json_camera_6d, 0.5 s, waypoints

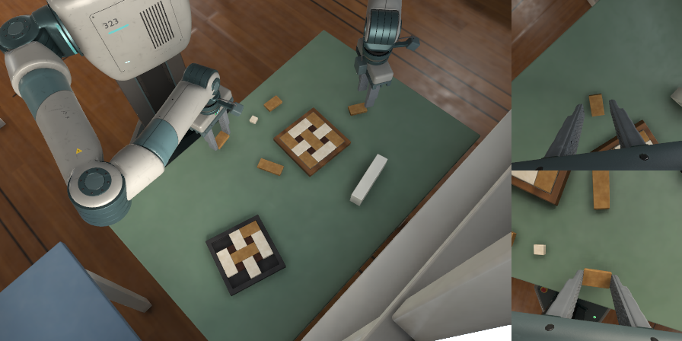R -102 -92 1211, 9 42 90, -56 77 -31, 48. L 306 -210 1198, 9 42 90, 22 87 -43, 45. Base. Camera 1096, -8 -42 -90
{"right": {"position": [-0.102, -0.092, 1.211], "rotation": [0.822, 0.481, -0.304, -0.562, 0.769, -0.305], "gripper": 0.048}, "left": {"position": [0.306, -0.210, 1.198], "rotation": [0.971, -0.238, 0.016, 0.221, 0.874, -0.433], "gripper": 0.045}, "base": [0.000, 0.000, 0.000]}

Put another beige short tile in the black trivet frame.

{"right": {"position": [-0.095, 0.095, 1.107], "rotation": [0.572, 0.722, -0.389, -0.816, 0.549, -0.180], "gripper": 0.042}, "left": {"position": [0.306, -0.209, 1.198], "rotation": [0.971, -0.238, 0.016, 0.221, 0.874, -0.433], "gripper": 0.045}, "base": [0.000, 0.000, 0.000]}
